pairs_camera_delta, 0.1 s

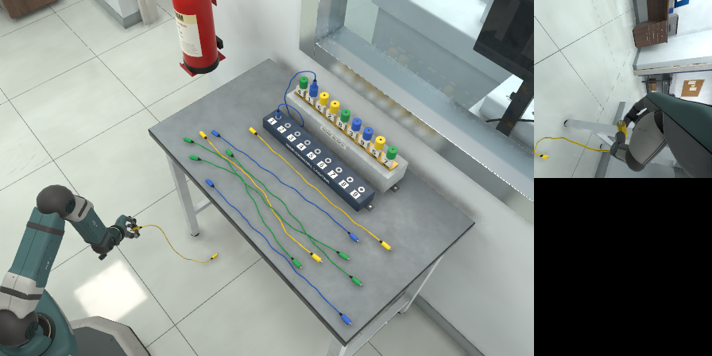R -503 199 1886, 58 25 78, -38 -76 52, 3, tips 18 34 106, 19 59 108, 7 45 63. Base. Camera 2125, -1 -57 -82

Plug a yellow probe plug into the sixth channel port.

position x=+1 y=-12 z=-18 grip=-3 thumb thumb_x=+0 thumb_y=+3 thumb_z=-2 index index_x=+1 index_y=-4 index_z=-2 middle middle_x=+0 middle_y=+0 middle_z=+1 | base forward=+0 left=+0 turn_left=+0.0
